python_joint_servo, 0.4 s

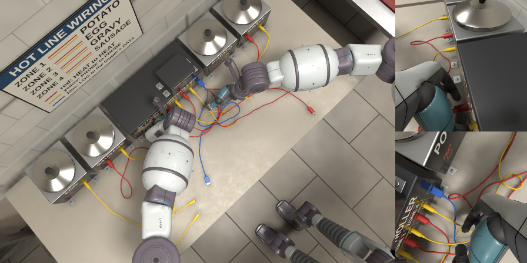R joints 84 48 -80 101 -102 57 -33, 734 -89 86, 21 87 -45, 5 -47 -88, 14, tips 24 34 133, 26 83 135, 9 54 93. L joints 107 23 -112 81 -116 75 -11, 851 91 45, 39 -31 -87, 1 -94 34, 14, tips 24 -34 133, 26 -83 135, 9 -54 93. Torso joints 501. Base. Camera 550 151 1260, 13 -12 -98, -73 -68 -2
right.servo_j([1.469, 0.846, -1.391, 1.760, -1.777, 1.001, -0.571])
right.gripper.move(0.014)
right.move_thumb(0.024, 0.034, 0.133)
right.move_index(0.026, 0.083, 0.135)
right.move_middle(0.009, 0.054, 0.093)
left.servo_j([1.862, 0.409, -1.956, 1.412, -2.020, 1.310, -0.199])
left.gripper.move(0.014)
left.move_thumb(0.024, -0.034, 0.133)
left.move_index(0.026, -0.083, 0.135)
left.move_middle(0.009, -0.054, 0.093)
torso.move(0.501)
base.move(0.000, 0.000, 0.000)

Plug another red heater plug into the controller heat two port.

right.servo_j([1.468, 0.845, -1.391, 1.758, -1.776, 1.001, -0.573])
right.move_middle(0.009, 0.054, 0.092)
left.servo_j([1.892, 0.450, -1.951, 1.488, -2.015, 1.340, -0.182])
left.move_index(0.025, -0.083, 0.135)
left.move_middle(0.008, -0.054, 0.092)
